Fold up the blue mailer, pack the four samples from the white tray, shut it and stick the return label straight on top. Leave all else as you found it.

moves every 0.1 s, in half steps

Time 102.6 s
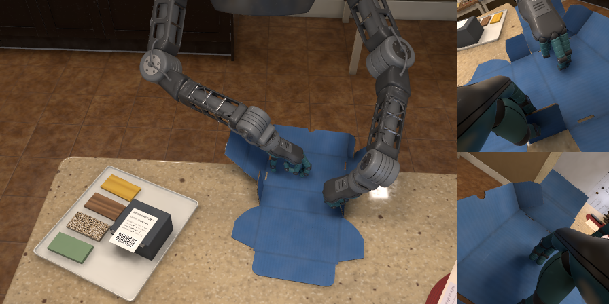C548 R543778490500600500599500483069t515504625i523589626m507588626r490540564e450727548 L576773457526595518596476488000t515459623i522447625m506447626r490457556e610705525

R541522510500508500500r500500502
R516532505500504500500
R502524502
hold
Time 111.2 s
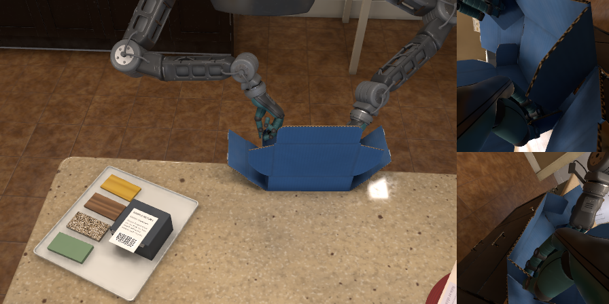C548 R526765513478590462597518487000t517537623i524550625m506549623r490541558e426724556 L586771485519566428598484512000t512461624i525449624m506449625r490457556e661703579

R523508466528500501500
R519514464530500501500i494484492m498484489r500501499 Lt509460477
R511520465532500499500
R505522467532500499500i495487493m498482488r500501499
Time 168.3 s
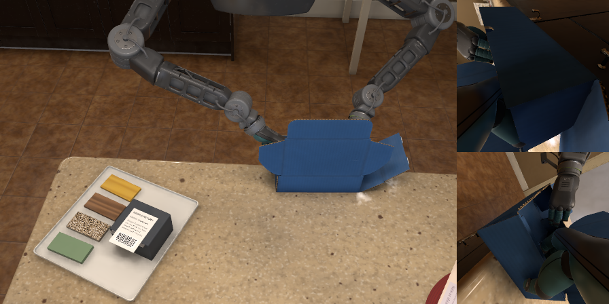C548 R533773487502586450600500503011t515538624i523567625m506561624r490542560e429701539 L588772484523547415597488520000t511463624i523448625m506450625r490457556e658714590

R500504500t500503499 L496500500514500501500t500490497i499507497m500503499
R500506500t500505499i500499500m500498500r500500499 L496496498526500500500t500497499i500502499m500501499
R502506498t500505498i500498500r500500498 L498492496534500499500t500501500i500499500m500499500
R502508500t501506498r500501497 L500494498534502499500t500503500i500497500m500496500
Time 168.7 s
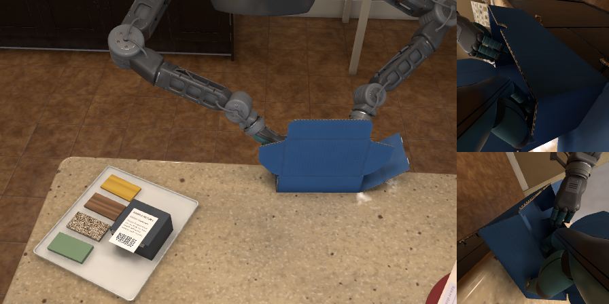C548 R533774486502586450600500503009t515539623i523566625m506560625r490542559e429702539 L588772484523561424597485518003t511465624i523446625m506449625r490457556e660707582

R502508500t501507498i500498500m500497499 L500496500522502500500t500504500i500496500m500494500
R504510502t501508497i500498499m500496498r500501498 L502498500510500499500t502516499i500483500m500481500r500502504
Rt502509497i500497499m500495498 Lt503521500i500479501m500480500r500501505
Rt502510496m500495498 Lt503514500i500483500m500481500r500501505
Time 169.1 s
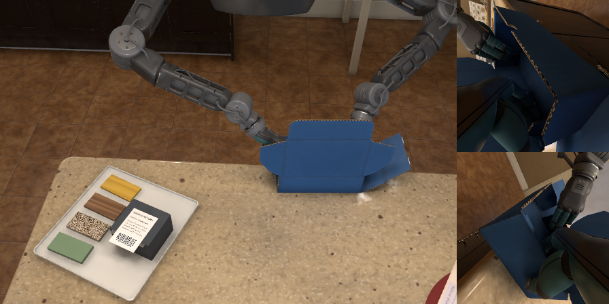C548 R533774486502586450600499503006t514540623i523563624m506560624r490543557e430702539 L588772484523566428597483516039t513482624i523427625m506430625r490458560e661703578

Rt503512496i499497500m500494498r500500499 Li500492500r500501505
Lt501500500r500501504
Rm500493498 Lr500501504
Ri500498499
Rm500493497
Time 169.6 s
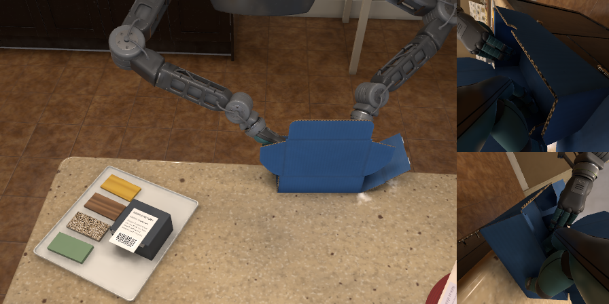C548 R533774486502586449600500503005t515540623i523561624m506559624r490543556e430702539 L588772484523566428597483516047t514484624i524423625m507422625r490460566e661703578

Rt503512495
hold
L502484502506502499500
L503456506514502501500
L507430507522502502500
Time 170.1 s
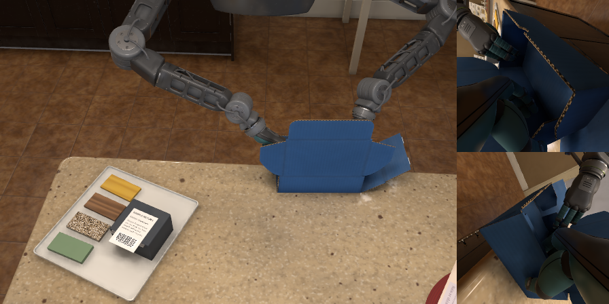C548 R533774486502586449600499503005t515540623i523561624m506559624r490543556e430702539 L588766484523570432597483515047t515484624i523423625m507422625r490460566e662699577

L505426514528502503500
L508438517534502503500
L510456523538502503500
L512474525541500504500
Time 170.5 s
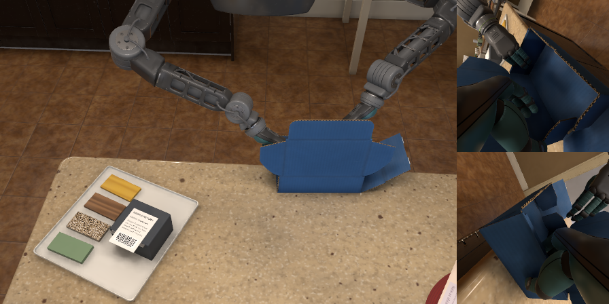C548 R533774486502586449600499503005t515540623i523561624m506559624r490543556e430702539 L590756489520584450598482509047t515484624i523423625m507422625r490460566e664690575

L512484527541500504500
L512490527540498502500
L510492527540498502500
L512494527538498503500
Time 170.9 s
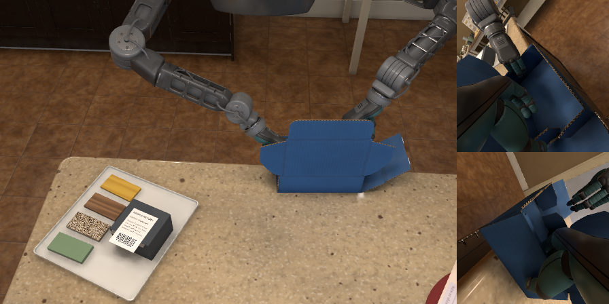C548 R533774486502586449600500503005t515540623i523561624m506559624r490543556e430702539 L592754495518595475598483506047t515484624i523423625m507422625r490460566e664690573

L512494527538498503500
L512494521532500501500
L505496512
hold
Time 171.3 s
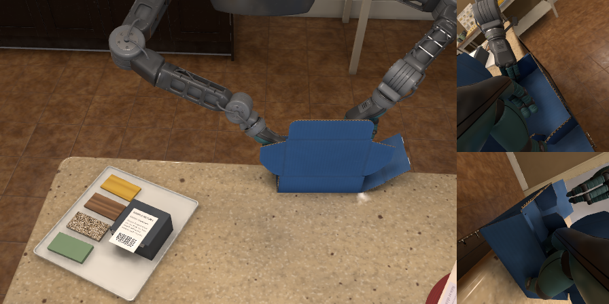C548 R533774486502586449600500503005t515540623i523561624m506559624r490543556e430702539 L593753499517598492599483503047t515484624i523423625m507422625r490460566e662692571

hold
hold
L500524500
L500548500500498500500
L500564502
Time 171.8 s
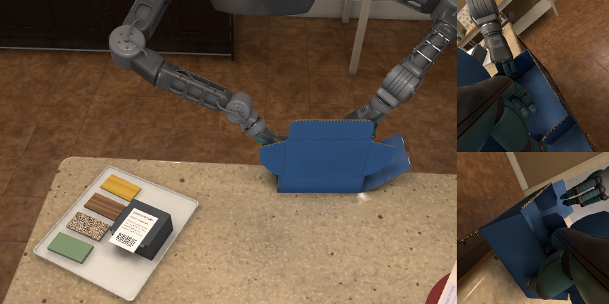C548 R533774486502586449600499503005t515540623i523561624m506559624r490543556e430702539 L593759499517598492598483504047t515484624i523423625m507422625r490460566e662693570

L500562500
L494558499498498500500
L486552495496494500500
L467532493494486501500
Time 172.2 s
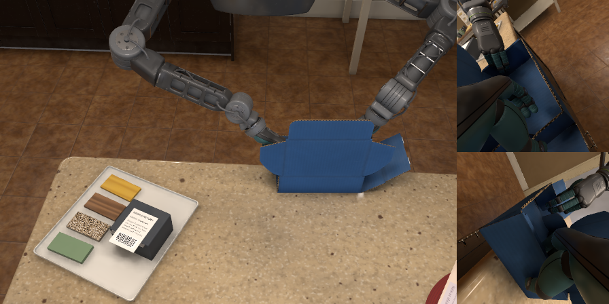C548 R533774486502586449600500503005t515540623i523561624m506559624r490543556e430702539 L591770498517598491598483507047t515484624i523423625m507422625r490460566e660698570

Rt503512497m499493497 L453516492492478501500
L442502499492472503500
L443500511494468505500
L450500525497468506500t501500500
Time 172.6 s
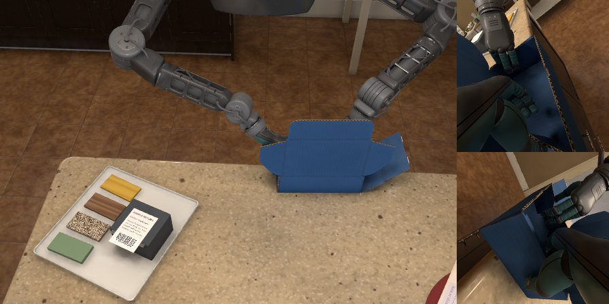C548 R533774486502586450600500503005t515540624i523561624m505559624r490543556e430702539 L580771498517598491595486527047t514485624i523423625m507422625r490460566e658702568

L459502536498470504500
L472502541498482504500t501499500
L481500536500492502500
L494500523
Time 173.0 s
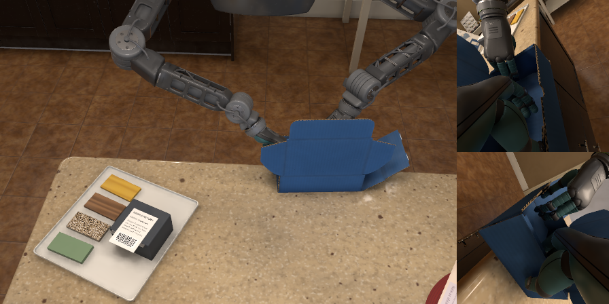C548 R533774486502586450600499503005t514540624i523561624m505560624r490543556e430702539 L575771505516598492592488537047t515484624i523423625m507422625r490460566e659703570

hold
L500502502
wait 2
L510498481500504500500
L522496460500510498500
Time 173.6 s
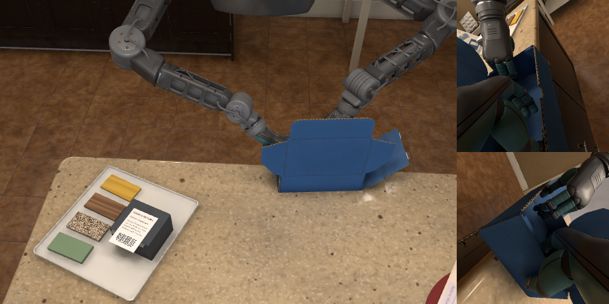C548 R533774486502586449600499503005t514540624i523561624m505560624r490543556e430702539 L575771505516598492592488536046t515484624i523423625m507422625r490460566e659703570

L538494454500520496500t501500500
L547494466500528496500
L554494479500532496500
L555494489498530496500
